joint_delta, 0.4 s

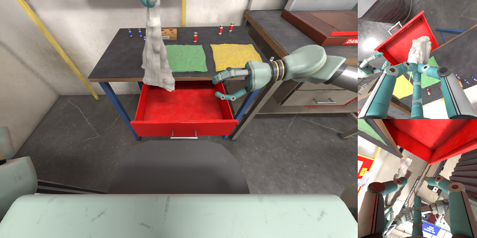R joints 93 67 -93 115 -44 48 12, 441 -149 902, 8 93 -35, -100 9 0, 50, tips 0 -33 146, 28 16 146, -29 17 146. L joints 131 12 -93 64 -115 144 87, 485 48 1112, 5 3 -100, 5 100 3, 1, tips 0 8 144, 8 -2 143, -8 -5 144. Torso joints 162. Base. Head 0 55. Camera 97 -19 1189, 57 1 -82, 0 -100 -2

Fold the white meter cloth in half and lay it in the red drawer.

R492495502520512450525501t500500500i500500500m500500500 L492493498466485530629499t500490494i487506492m514509490 B500500500
